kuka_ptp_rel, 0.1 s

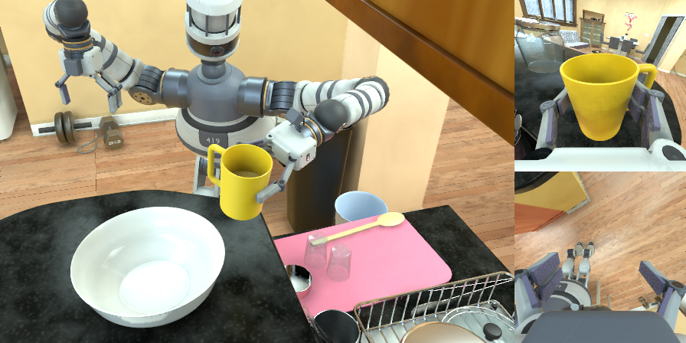R joints 170 38 63 86 -44 -109 44, 345 -220 267, 0 0 -100, 0 -100 0, 120. L joints 149 55 63 81 -40 -26 162, 614 233 311, 80 -57 -20, -55 -82 17, 84. Torso joints 406. Camera 1294 408 830, -79 -18 -58, -22 98 0

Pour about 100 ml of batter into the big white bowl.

R: PTP_REL {A1 -0.20, A2 0.02, A3 -0.08, A4 0.09, A5 -0.04, A6 0.14, A7 -0.02}
L: PTP_REL {A1 -0.65, A2 -4.07, A3 -1.51, A4 -2.72, A5 5.60, A6 1.48, A7 -0.21}
L: GRIP(74.2)
